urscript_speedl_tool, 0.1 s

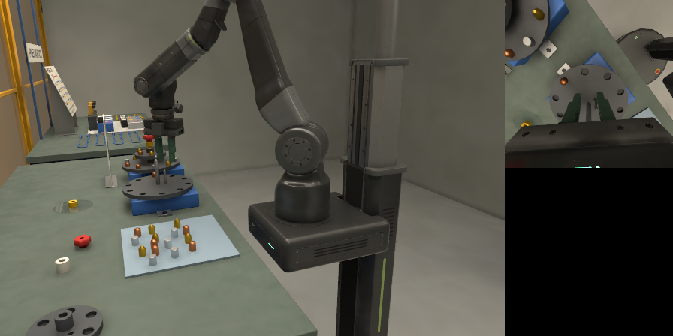R -270 289 1150, 0 100 0, 96 0 -28, 28. Base. Camera 417, -1 27 96, 100 2 0

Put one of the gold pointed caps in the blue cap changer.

speedl(in_tool([-0.096, 0.184, 0.023, 0.03, 0.00, 0.70]), a=5)
rq_move(189)
set_base([0.000, 0.000, 0.00])
